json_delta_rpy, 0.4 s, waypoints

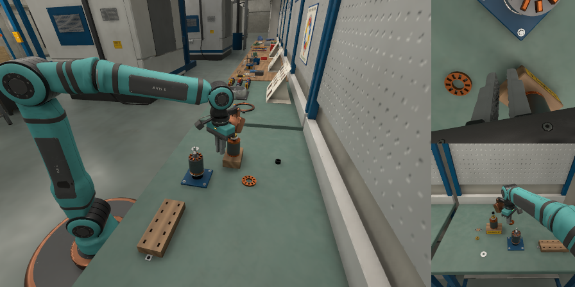R 554 332 125, -1 0 -100, -92 39 0, 12. Camera 829 -254 555, -38 76 -52, 90 43 -3

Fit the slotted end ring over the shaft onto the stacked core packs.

{"arm": {"position": {"x": 117.6, "y": 2.6, "z": -74.3}, "rotation": {"roll": 0.2, "pitch": -0.5, "yaw": 1.0}}}
